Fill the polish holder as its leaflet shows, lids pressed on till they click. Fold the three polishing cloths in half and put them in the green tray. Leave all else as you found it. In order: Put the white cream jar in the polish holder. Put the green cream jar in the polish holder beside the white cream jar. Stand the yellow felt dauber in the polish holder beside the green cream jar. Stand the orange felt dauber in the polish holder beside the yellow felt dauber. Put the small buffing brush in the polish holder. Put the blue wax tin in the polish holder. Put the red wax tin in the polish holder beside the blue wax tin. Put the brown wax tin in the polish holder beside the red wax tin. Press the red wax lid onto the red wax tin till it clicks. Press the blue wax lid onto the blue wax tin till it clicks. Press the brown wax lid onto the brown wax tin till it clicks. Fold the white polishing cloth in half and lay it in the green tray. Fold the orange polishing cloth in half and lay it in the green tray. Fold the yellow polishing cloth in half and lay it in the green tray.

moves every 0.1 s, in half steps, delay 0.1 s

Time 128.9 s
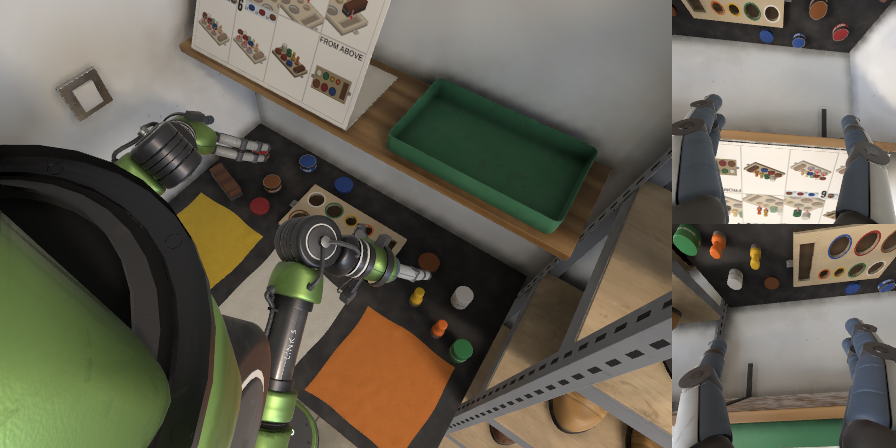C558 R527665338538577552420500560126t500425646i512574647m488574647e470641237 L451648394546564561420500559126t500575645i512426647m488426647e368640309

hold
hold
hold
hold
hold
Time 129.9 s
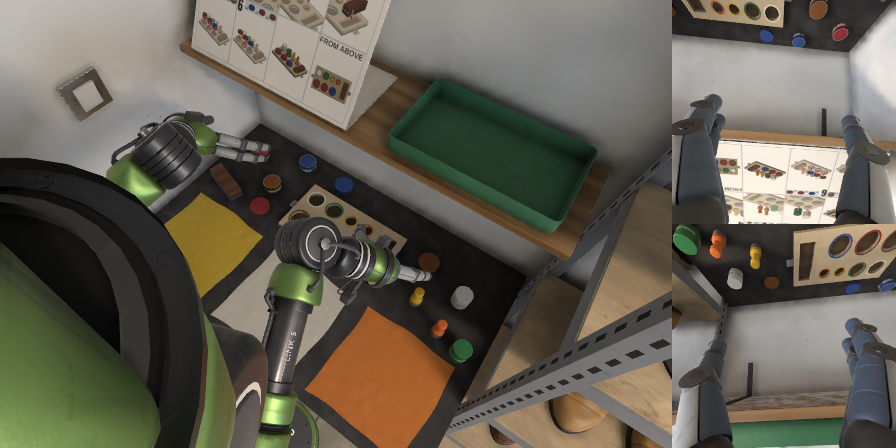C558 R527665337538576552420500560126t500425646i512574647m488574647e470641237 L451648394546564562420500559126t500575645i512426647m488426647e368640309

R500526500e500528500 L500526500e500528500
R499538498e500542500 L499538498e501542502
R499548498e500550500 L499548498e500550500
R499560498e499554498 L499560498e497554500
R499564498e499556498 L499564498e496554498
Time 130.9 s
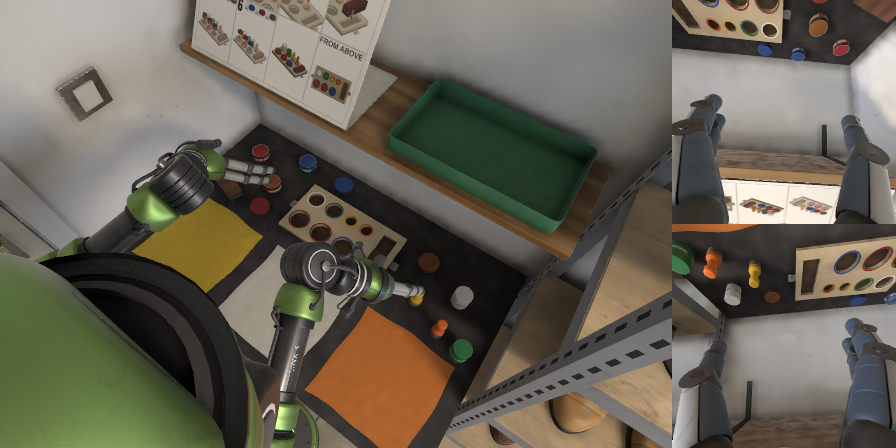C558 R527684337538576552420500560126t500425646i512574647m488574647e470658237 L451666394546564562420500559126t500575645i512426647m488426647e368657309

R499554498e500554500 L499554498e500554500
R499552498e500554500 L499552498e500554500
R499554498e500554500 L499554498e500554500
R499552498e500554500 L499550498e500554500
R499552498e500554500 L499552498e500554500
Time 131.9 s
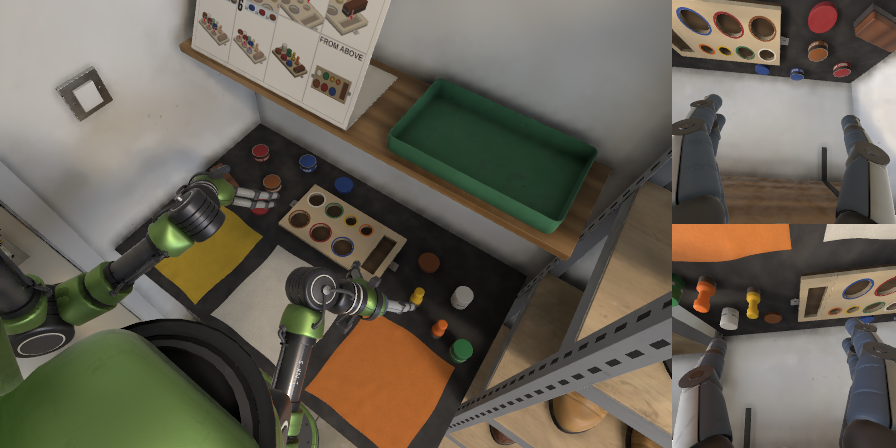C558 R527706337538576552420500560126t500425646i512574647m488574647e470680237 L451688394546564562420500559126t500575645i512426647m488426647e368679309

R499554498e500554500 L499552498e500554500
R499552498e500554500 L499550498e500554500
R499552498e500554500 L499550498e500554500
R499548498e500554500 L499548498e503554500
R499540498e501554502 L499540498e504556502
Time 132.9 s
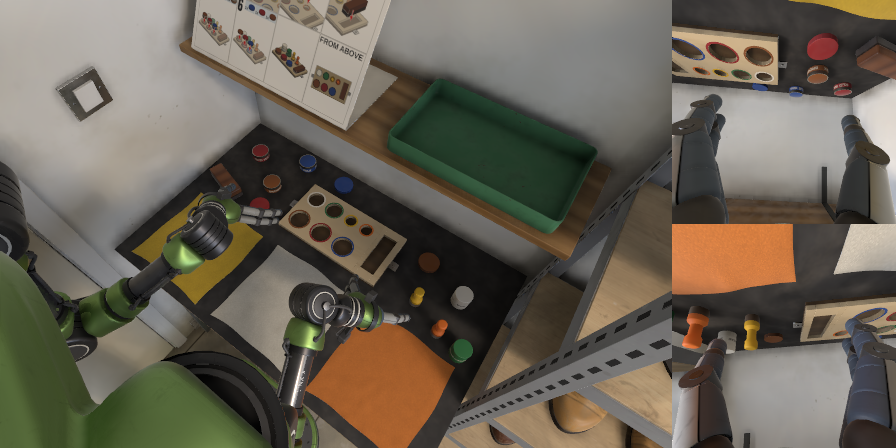C558 R527722337538576552420500560126t500425646i512574647m488574647e470698237 L451705394546564561420500559126t500575645i512426647m488426647e368698309

R503500498497498500500t500507500i500493500m500493500 L502498506499494491500t500492500i500508500m500508500
R507498500496496501500t500512500i500488500m500488500 L506496513498488480500t500488500i500512500m500512500
R514496500491494501500t500511500i500489500m500489500 L512494524496480466500t500489500i500511500m500511500
R518494502488490501500t500511499i500490499m500490499 L514492531495474455500t500489500i500511500m500511500
R523494501488488501500t500511500i500489500m500489500 L515488539494468446500t500489500i500511500m500511500
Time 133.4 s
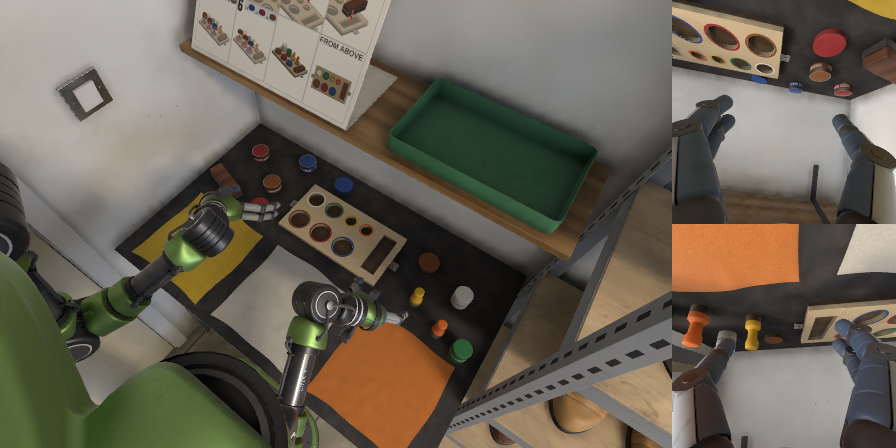C558 R528722337537578550418501558108t500437646i512562647m488562647e470698238 L452705396549559564416511553108t500563646i512438647m488438647e369698309

R523494501487488502500t500511500i500489500m500489500 L511486544493466444500t500489500i500511500m500511500
R523492498487488502500t500512500i500488500m500488500 L506486544493464444500t500489500i500511500m500511500
R524492500487488502500t500511500i500489500m500489500 L502486545493462444500t500489500i500511500m500511500
R524492500486488500500t500503500i500498500m500498500 L498486546494462446500t500500499i500500499m500500499
R524492500486488500500t500514499i500490500m500490500 L492486545494462446500t500492500i500506500m500506500
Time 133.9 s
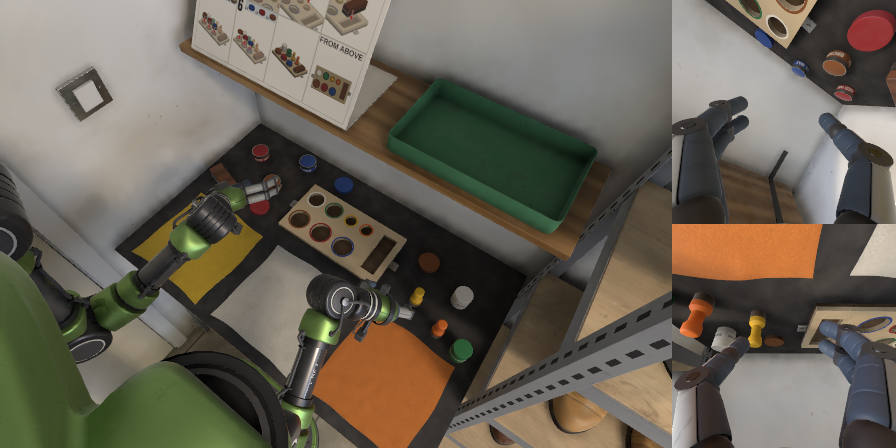C558 R533721337531583546413505550075t500454646i512545647m488545647e470699243 L454702406552543574417547531075t500547646i512454647m488454647e374699310

R523492501486488500500t500502500i500498500m500498500 L488486545494460446500t500497500i500503500m500503500
R524492500487488502500t500514498i500489499m500489499 L485488545492460447500t500495500i500505500m500505500
R524492500488488501500t500497500i500501500m500501500 L480490545491458448500t500493500i500506500m500506500
R527492501488488501500i500501500m500501500 L476492543491458448500t500482497i500514499m500514499
R527494501488486501500 L474494543492458450500t500495500i500504500m500504500
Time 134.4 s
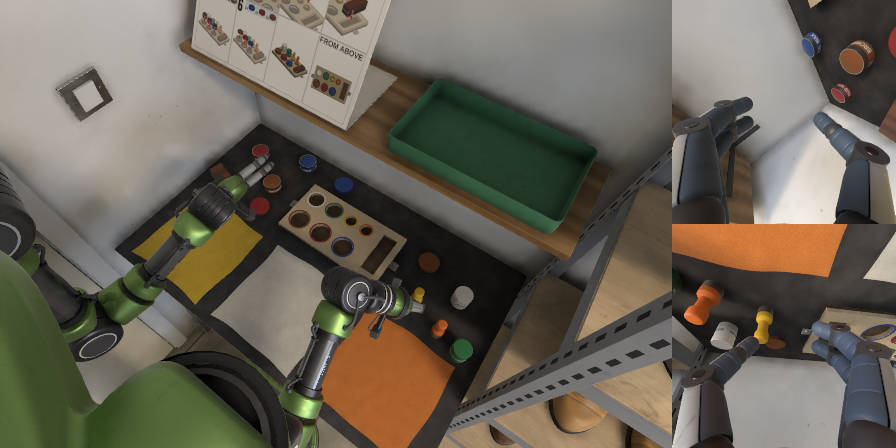C558 R538720338527588540409509541061t500462645i512539647m488539647e472700248 L451699416542529586436576506063t500540646i512459647m488459647e378699312

R528494502488486501500 L471496542492456450500t500505500i500497500m500497500
R528494502488486501500 L467498540492456450500
R528494502487486502500 L466500538490454451500
R528494502487486502500 L462502536490456451500
R528496502487486502500 L461504535489454452500
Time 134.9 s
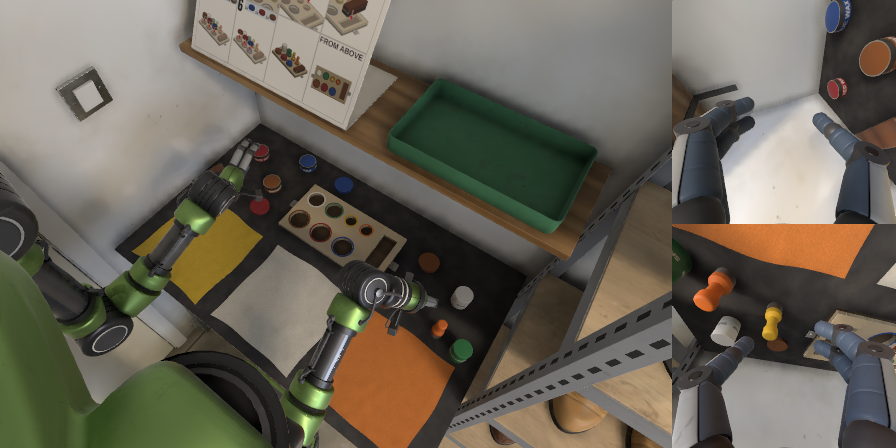C558 R544719338522591534406511531067t500457645i512541647m488541647e475700254 L445698424523523595469594485065t500541645i512459647m488459647e382700315

R528496502490488502500 L460508533489454452500
R527498503490488502500 L460510530487454453500
R527498503488486501500 L458514527488454455500
R528498502488486501500 L458514524488452455500
R529498504488486501500 L459516521488452455500
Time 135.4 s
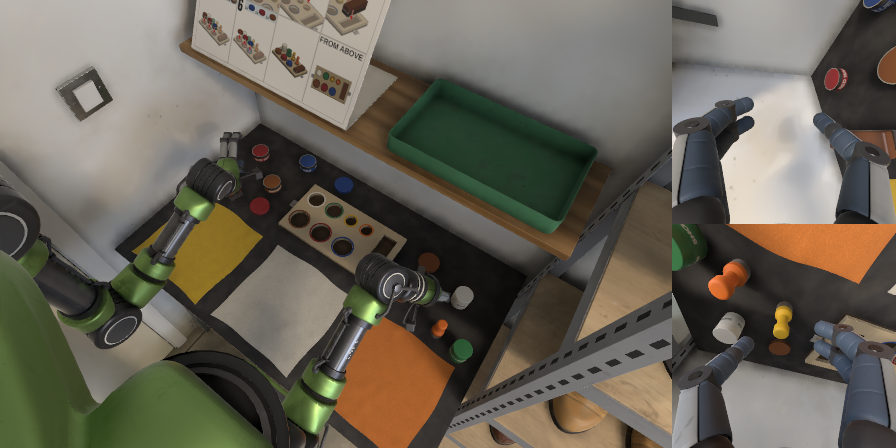C558 R550719339518594528403512521067t500457645i512541647m488541647e478699259 L436701431499527596508596473065t500542645i512459647m488459647e385700319

R531500505490486502500 L459518519485452454500
R531502505490486502500 L460520516485452454500
R533500506490484502500 L460522513484452455500
R532500504490484502500 L462522509485452457500
R533500506492484503500 L466524507483452458500
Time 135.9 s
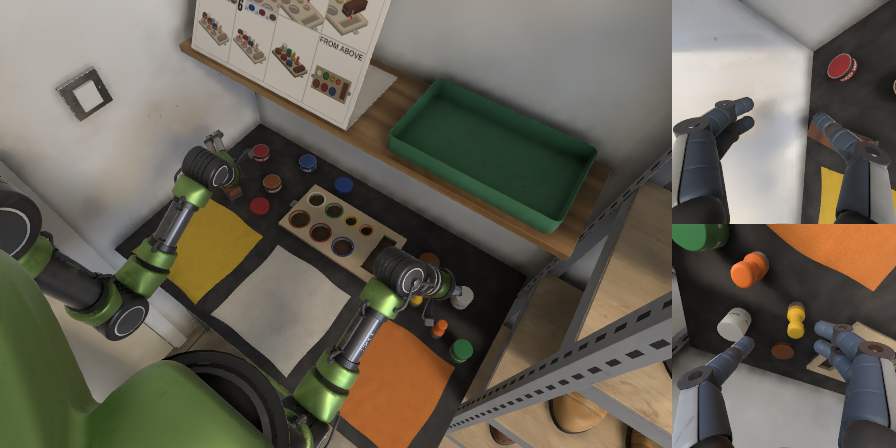C558 R557719340513597522401511510067t500457645i512541647m488541647e483699264 L428705435478541589547584473065t500542645i512459647m488459647e388700322

R532500504492484503500 L467524506483452458500
R533500506492486503500 L469524505482450457500
R533500506490486502500 L473524499482450457500
R535500505490484502500 L476524497480450458500
R534500503490484502500 L479524495479452459500
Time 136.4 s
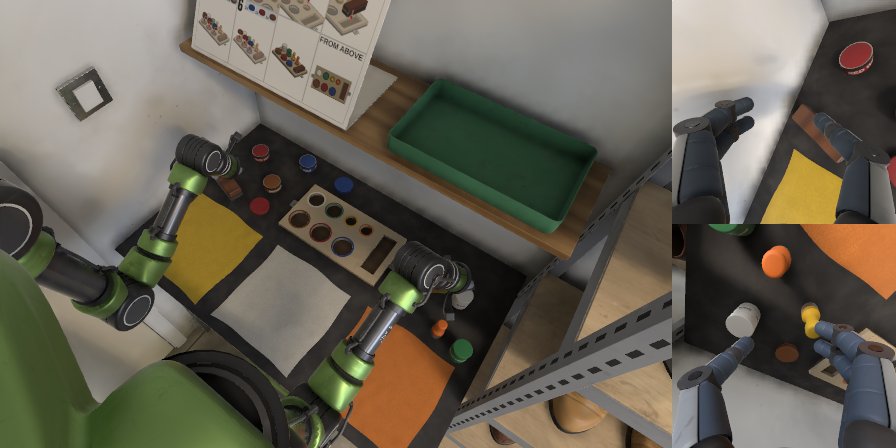C558 R563719341509598517400509498067t500457645i512541647m488541647e488697269 L421711436465560572577562486065t500542645i512459647m488459647e390699327

R532500504492484503500 L481522494479452459500
R532500504492486503500 L484520494479452459500
R533500506492484503500 L489518491479452459500
R533500506491484501500 L492518491477452460500
R533500506491484501500 L495514489477452460500
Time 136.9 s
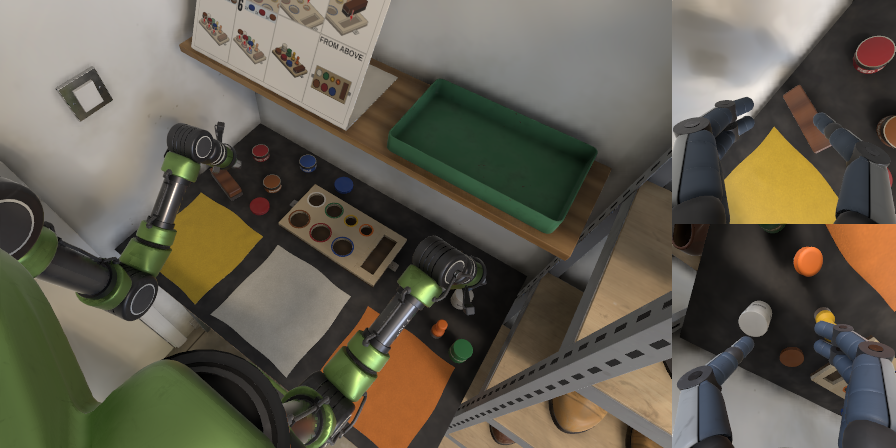C558 R570720343505599511401506486067t500457645i512541647m488541647e494695274 L418716434464580548593536508065t500542645i512459647m488459647e391699332

R533500506491486504500 L498512490475452461500
R533500506491486504500 L502508489474452459500
R532500504491484504500 L505504489474454459500
R532502504491484501500 L505502489473454461500
R532504504491484501500 L508498490473454461500
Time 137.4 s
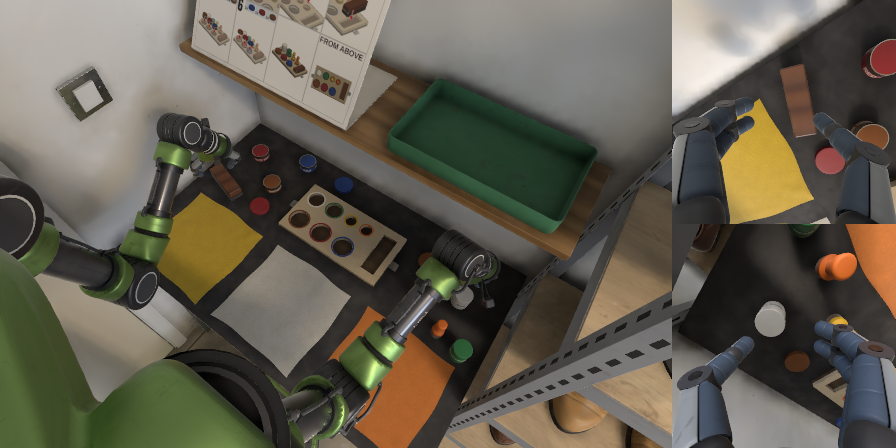C558 R577720344501600505403502475067t500457645i512541647m488541647e500692279 L418719432478595522592513536065t500542645i512459647m488459647e391698337

R531508505492486503500 L510494490473454461500
R522514504494490502500 L510492493476462466500
R513518501 L508494494482470474500
R504514499 L504494495489482484500
L502496496
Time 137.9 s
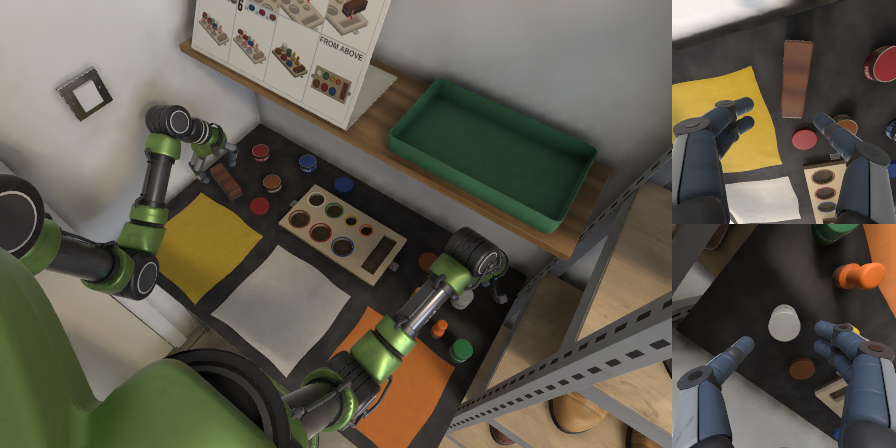C558 R582723345500600500405500468067t500457645i512541647m488541647e505690282 L421718430498600502581501559065t500542645i512459647m488459647e390697341

hold
hold
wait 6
R499506498
R499514498
R499528498
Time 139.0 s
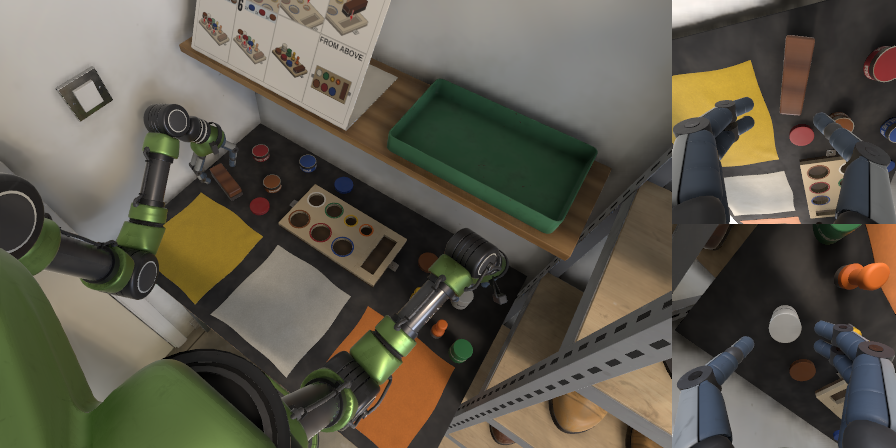C558 R582724345500600500405500468067t500457645i512541647m488541647e505690282 L421718430500600500579500561065t500542645i512459647m488459647e390697341

R499536498
R498544497
R498544497
R498538497
R499530498
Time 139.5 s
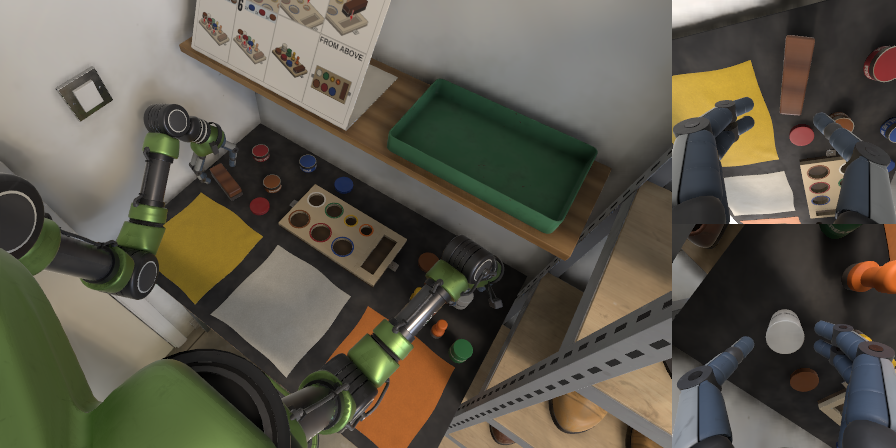C558 R582731345500600500405500468067t500457645i512541647m488541647e504691281 L421718430500600500579500561065t500542645i512459647m488459647e390697341

R499518498
hold
hold
hold
hold
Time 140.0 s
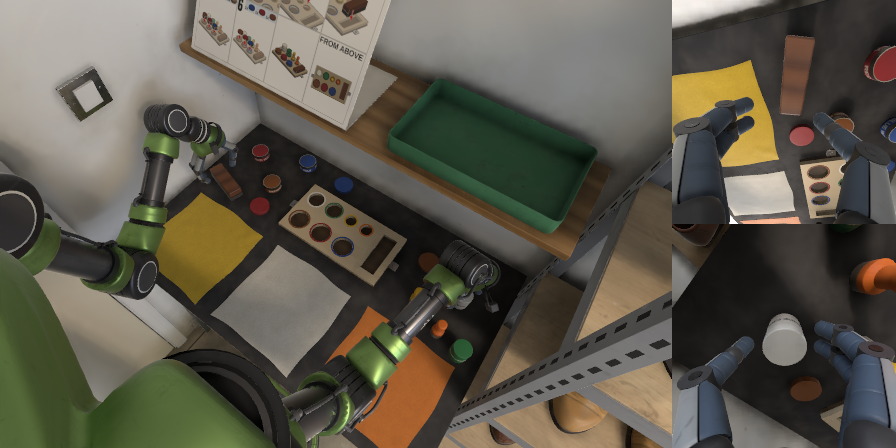C558 R582735345500600500405500468067t500457645i512541647m488541647e503691280 L421718430500600500579500561065t500542645i512459647m488459647e390697341

Rt500505500i500495500m500495500
hold
Rt500505500i500495500m500495500
Rt500505500i500495500m500495500
Rt500505500i500495500m500495500
Rt500505500i500495500m500495500
Rt500505500i500495500m500495500
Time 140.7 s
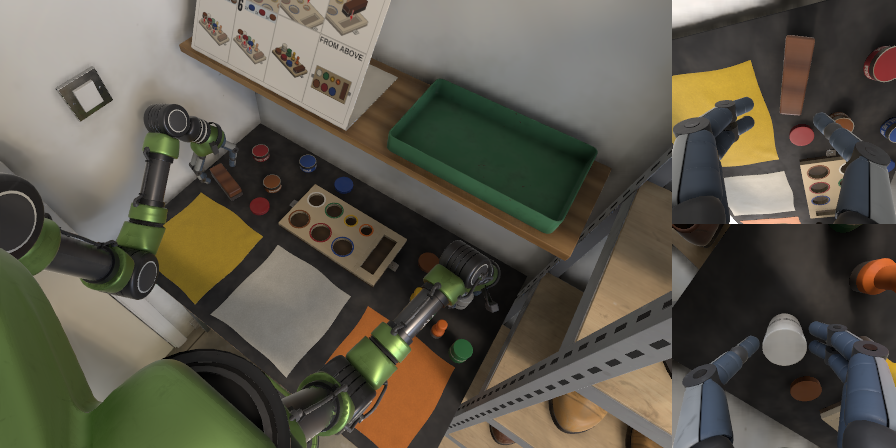C558 R582735345500600500405500468053t500464646i512535647m488535647e503691280 L421718430500600500579500561065t500542645i512459647m488459647e390697341

Rt500505500i500495500m500495500
Rt500505500i500495500m500495500
Rt500505500i500495500m500495500
Rt500505500i500495500m500495500
Rt500500499i500494500m500499500
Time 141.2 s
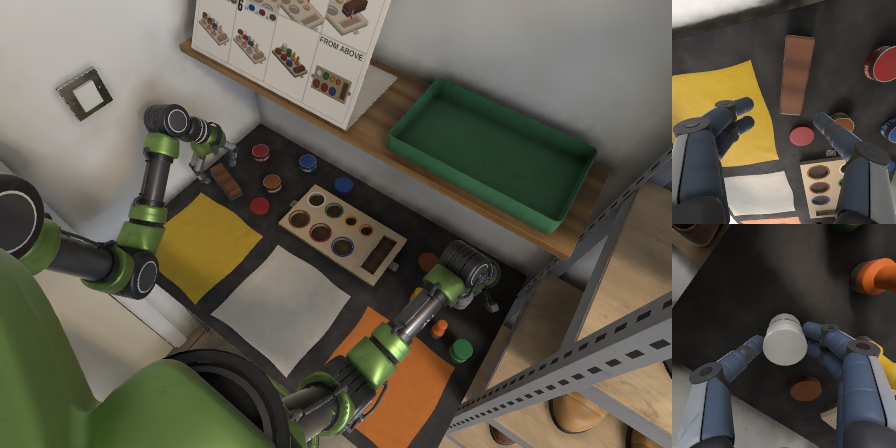C558 R582735345500600500405500468040t500471646i512528647m488528647e503691280 L421718430500600500579500561065t500542645i512459647m488459647e390697341

Rt500504499i500497499m500497499
Rt500511497i500493498m500492498
Rt500517495i500490497m500488497
Rt500517494i500488496m500487496
Rt500517495i500487496m500486496
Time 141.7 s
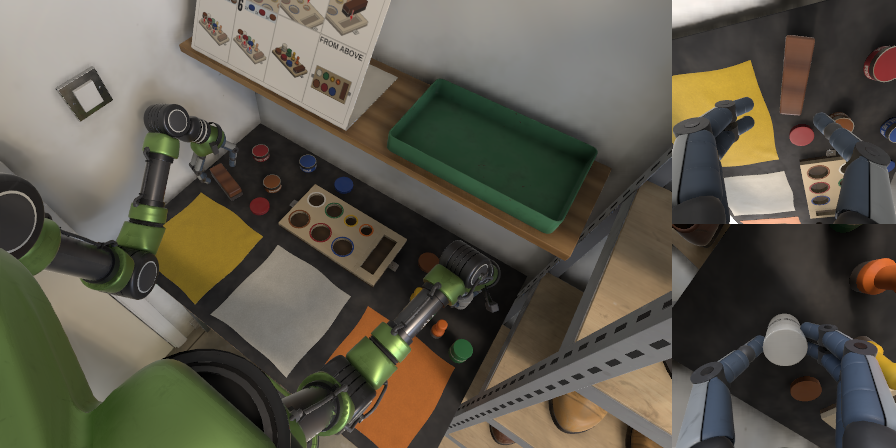C558 R582735345500600500405500468036t500473645i512526647m488527647e503691280 L421718430500600500579500561065t500542645i512459647m488459647e390697341

hold
Rt500515496
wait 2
R500488500
R501474502
R499456508500498500500
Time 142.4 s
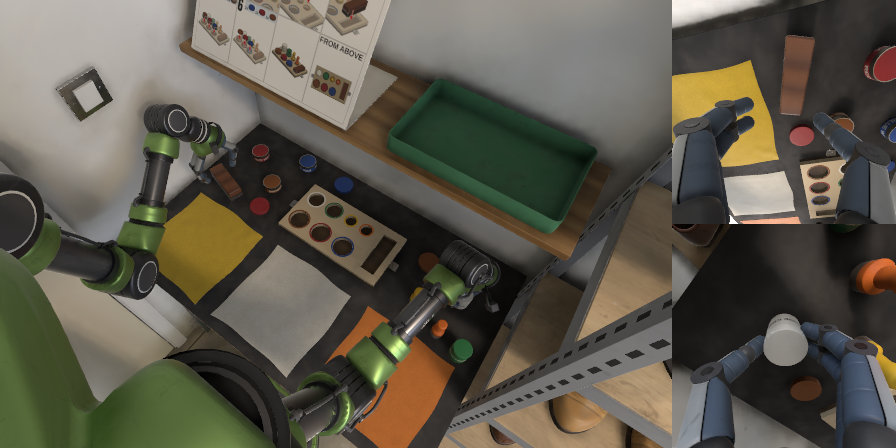C558 R582735345500600500405500468036t500474645i512526647m488527647e503691280 L421718430500600500579500561065t500542645i512459647m488459647e390697341

R491444518500496500500
R473448545500492500500
R454460571500488500500
R438472587500484500500
R430480592500482500500
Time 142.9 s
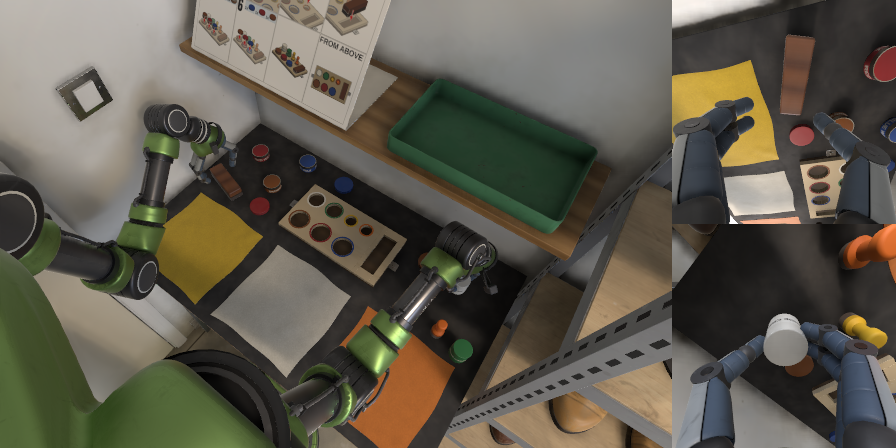C558 R578726353500600500407500463036t500473645i512526647m488527647e504689284 L421718430500600500579500561065t500542645i512459647m488459647e390697341

R421486586500480500500
R413490582500480500500
R406496575501480502500
R403498570501482502500
R401498569501482502500
